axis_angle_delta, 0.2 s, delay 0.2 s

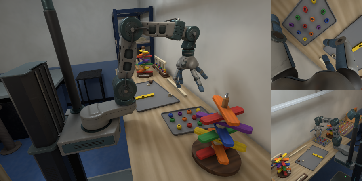R 565 37 175, 0 0 -100, -9 100 0, 148, tips 0 -126 136, 41 0 158, 0 41 158, -126 0 136. Base. Camera 177 -643 498, 14 90 -42, 98 -19 -8

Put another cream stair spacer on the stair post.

position: 1.0 9.2 -3.9; rotation: 0.00 -0.01 1.00 18.0; gripper: 14.8; thumb: 0.0 0.1 0.0; index: 0.1 0.0 0.1; middle: 0.0 0.0 0.0; ring: 0.0 0.0 0.0
base: 0.0 0.0 0.0
